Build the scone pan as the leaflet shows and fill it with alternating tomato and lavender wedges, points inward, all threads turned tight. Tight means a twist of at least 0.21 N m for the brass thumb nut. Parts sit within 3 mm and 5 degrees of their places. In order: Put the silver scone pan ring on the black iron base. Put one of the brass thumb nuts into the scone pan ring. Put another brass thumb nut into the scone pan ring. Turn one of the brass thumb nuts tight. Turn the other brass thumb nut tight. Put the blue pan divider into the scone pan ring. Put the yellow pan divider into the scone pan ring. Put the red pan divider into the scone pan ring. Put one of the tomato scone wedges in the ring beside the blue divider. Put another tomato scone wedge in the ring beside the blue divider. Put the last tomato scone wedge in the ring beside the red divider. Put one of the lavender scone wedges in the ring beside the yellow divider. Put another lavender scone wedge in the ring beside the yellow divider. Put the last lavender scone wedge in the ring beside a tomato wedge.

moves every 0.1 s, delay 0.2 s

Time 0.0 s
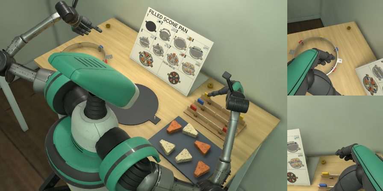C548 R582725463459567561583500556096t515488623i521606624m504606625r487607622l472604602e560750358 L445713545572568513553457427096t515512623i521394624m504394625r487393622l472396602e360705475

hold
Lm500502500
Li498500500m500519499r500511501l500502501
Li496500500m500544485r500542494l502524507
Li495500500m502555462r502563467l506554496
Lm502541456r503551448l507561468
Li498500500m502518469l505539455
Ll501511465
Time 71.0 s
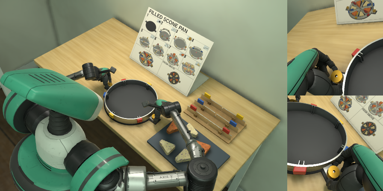C548 R517777467476597502508500600017t515524624i515570626m507543573r490540564l478540557e547718360 L460777517524597498494500400018t515476624i515430626m506457572r490460564l478460558e367761482

R499500498500522499500t500503500i500494499 L500500501500523500500t503472490i505528489m500500497r500500497l501500497
R499499498499533499500t501511498i501487497m500500498r500500498l500500499 L499499501500534500500t501480494i503520493r500500497
R499499498500540500500t502520494i503477493m500500497r500500497l501500497 L500499501499540500500t501479494i502520493m500500497r500500497l501500497
R499500498500546499500i503478493m500500497 L501500501499546499500m500500497r500500497
R498499499500551499500t501513496i502484495m500500497r500500497l501501497 L501500502500551499500t501481494i502520494m500500497l500500498
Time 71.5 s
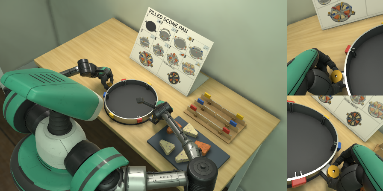C548 R517777467478597510544501590012t515528624i515567626m506543573r490540565l479539559e547717360 L460778517521597490457500410012t516472624i516433625m507456570r490460562l479461556e360756482

R498499499500554499500t501509498i502487497m500500497r500500497e490505546 L501499502500553499500t501483495i502518495m500500497r500500497l500500498e510493511
R498499499500551499500t501507499i502491498m500500497l500500498 L502499502499551499500t501486496i502515496m500500497l500500498
R498498499499532499500t501506499i501492498m500500497r500500497l500500498 L502499501499533498500t499488497i502513497m500500497r500499497l500499498
R499499500499512499500t501505499i500495499m500500497l500500498 L501499500500512498500t499489497i502511497m500500497
Rt502504499i500496499m500501498r500501498l500501499 Lt498490498i502509498m500499498l500499499
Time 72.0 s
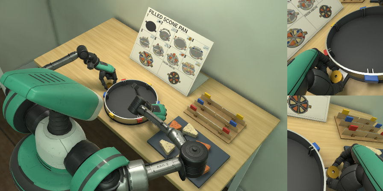C548 R517777467495597524598500519013t514527624i516566626m506543567r490540560l479539554e543722380 L461778518504597476402499480013t517473624i515434625m507456565r490460558l479460553e363750487

R500499499t502503499i500497499m500501500r500502500 Lt498491498i501507498r499499499l500499499
Rt501502499i500498499m500500501r500501501l500500501 Lt499495499i501504499
R500499500500498500500t500501500i500499500r500499500 L500499500500498500500t500498500i500502500r500499500
R500499500500493500500t499500500i500500501m500499500l500499500 L500499500500493500500t501500500i499500500m500501501r501501501l500501501
R501500500500475501500t499499500i500501500e509493475 L499500500500475501500t501501500i500499500
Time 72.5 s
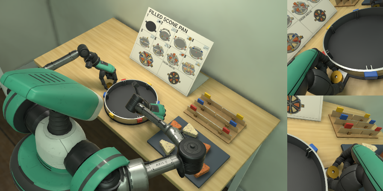C548 R517777467496597524599500517014t515526624i515567625m506544566r490541559l478540554e542722381 L461777518505597476402500481014t516474625i515433625m507455563r490459556l478459551e363750487

R502500500500456501500t500498500i500502500 L498501498500456501500t501501500i500498500e482506484
R502500499500447501500t500497500i500502499 L498500497501448500500t500502500i500498500e490517482
R501500500500445501500i500503500e507491462 L498499497501446500500i500498500
R501499501501450501500t500499500m500500502r500500502l501500501 L499499499500450500500
R502499502501458501500e501491488 L500499499500457500500
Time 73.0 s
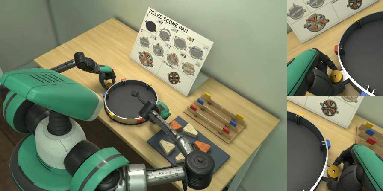C548 R517777466481597513560501580019t514523624i515571626m506543566r490540559l478539553e547718363 L460778517519597486441500419018t516476625i515430626m507456564r491460558l478460552e357754481

R501500502501462501500t501500500m500500504l500500502 L500500498500462501500i500501500m500500501r500500501l501500501e527516505
R501498502502474501500i500499500m500500505r500500502l500500502 L500499499501474501500m500500505r499500503l501501502
R501499500501489501500m500500502 L500499499501489501500t499500500i500500499m500500506r499501504l501501505
Rm500500502r500500502l500500502 Li500499500m500500506r499499505
Rm500500502r500500502 Lm500500505r500499504l500501503
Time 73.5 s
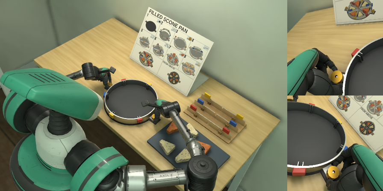C548 R517777467476597502508500600019t515523624i515571626m506543571r490540562l478539556e547716360 L460777518525597499494500400018t516477625i515431625m507457568r490460560l479461555e367760482

Rt500501500i499497499m500501503r500500504l501500503 Lt500498500m499500504r500499504l500500503
R500500500500501500500t500505500i499495499 L500501500500501500500t500495500i500505500r500500503
R500500500500503500500t500501500i500497500 L500501500500504500500t500491498i501508498r500500501
R499500499500514500500t501512497i502487497m500500499r500501499l500500499e500507498 L500500501500515500500t500498500i500501500r500500501
R499500498500528500500t502523493i504476492m500500497r500500497l500500497e500513496 L500499501499528500500t500496499i500504499
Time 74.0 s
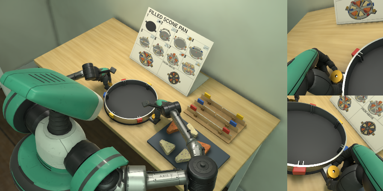C548 R517777467476597502509500600016t515525624i515569625m506544574r490540566l479539559e547716360 L460778517524597498493500400015t515474625i515431625m506457573r490459566l479461559e367760482

R499500498500537499500t503527490i505471488 L500499501499536500500t500488497i501512498m500500498r500500498l500500498
R499499498500543499500t503524492i504473490m500500497r500500497l501500497 L500499501500542500500t501478493i503521493m500500497r500500497
R498499498500548499500t504524492i502472489m500500497r500500497 L501499502500548499500t501477492i504523492m500500497l501500497
R498499499500552499500t507526490i500469487m500500497r500500497l501501498e493507539 L501499502500552499500t500480493i503521493m500500497r500500497
R498499499500553499500t506525491i502472489m500500497r500500497l500500498 L501499502500552499500t500482494i502518494m500500497r500500497l501499497e515498512
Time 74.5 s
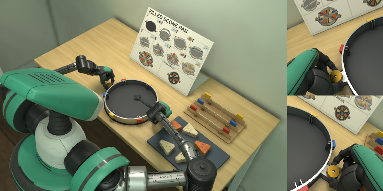C548 R517777467482597517571501570011t513529623i517567625m506544569r490540562l479539555e547721364 L460778517516597483430499429011t516471624i516433625m506457571r490460563l479461557e356749483

R498499499500544499500t505520494i503478493m500500497r500500497l500500498 L502498502500544498500t500482495i502518495m500500497
R499499499499524499500t503516496i503483495m500500497l500500498 L502498501499525498500t499483495i502517495m500500497r500500497l500500498
R499498499499508499500t502511497i502488497m500500497r500501498l500501498 Lt498483495i502515496m500500497l500500498
Rt502507498i501491498 L500498500t498485496i502512497m500500497r500499497
R500499500t501505499i500494499m500501498l500501499 Lt498488497i502510498l500499498
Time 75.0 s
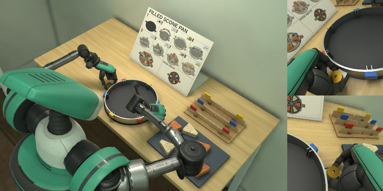C548 R517777467496597524599500517012t515527624i515566625m506544565r491540558l479540553e542724380 L461778518504597476402500481012t517472624i515434625m506457567r490460560l479460554e362750487

R500499500500499500500t500503499i500496499m500501500 Lt499493498i501506498r500500499l500500499
R500499500500497500500t500501500i500499500m500500501 L500499500500498500500t500499500i499502500m500500501r500501501l500500501
R500499500500488500500t501500500i501500500l500499501 L500499500500488500500t500501500i499500500
R501500500500469501500t500499500i500501500e511492469 L499499500501468501500t501501500i500499500e481497490
R502500500500453501500t500499500i500502500r500499500 L498500498501453501500t500501500i500498500m500500501e482507484
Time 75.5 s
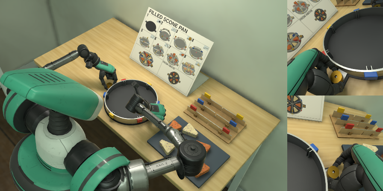C548 R517777467494597524597500524015t515526624i515568626m506544564r491541557l479541552e543724378 L461778518506597476403500474015t516475625i515433625m506457565r490460559l478460553e361749487

R502500499500447501500t499498500i500502500 L498500497500448500500t501501500
R502499500500448501500t500498500e506491464 L499500497500448500500e504517491
R501499501501453501500m500500502r500500502l501500501e503487478 L499499498501453500500i500499499
R501499502501459501500 L499499499501459500500t500501500r500500501
R501499502501464501500m500499503r500500502l500500502 L500500499500464501500e526514507
